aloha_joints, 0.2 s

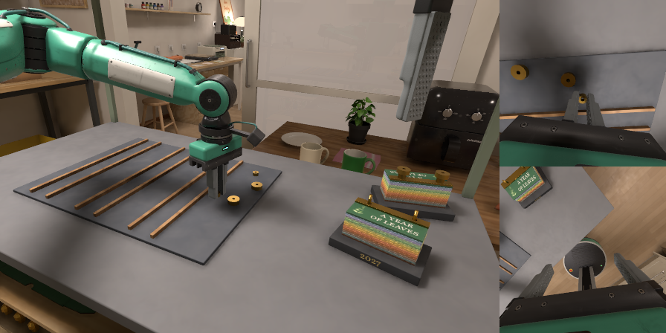R joints 118 27 -90 102 -63 97 -103, 497 -59 334, 0 0 -100, 0 -100 0, 110. L joints 99 69 -110 111 89 -78 -29, 518 397 49, 0 -1 -100, -94 -35 0, 14. Torso joints 620. Base. Camera 269 -131 387, 48 77 -43, 86 -51 4
[1.724, 1.210, -1.920, 1.931, 1.550, -1.355, -0.501, 0.13, 2.065, 0.470, -1.579, 1.785, -1.094, 1.685, -1.801, 1.00, 0.620, 0.000, 0.000, 0.000]

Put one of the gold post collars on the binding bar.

[1.769, 1.121, -1.883, 1.889, 1.611, -1.422, -0.480, 0.07, 2.064, 0.471, -1.579, 1.784, -1.094, 1.684, -1.803, 1.00, 0.620, 0.000, 0.000, 0.000]
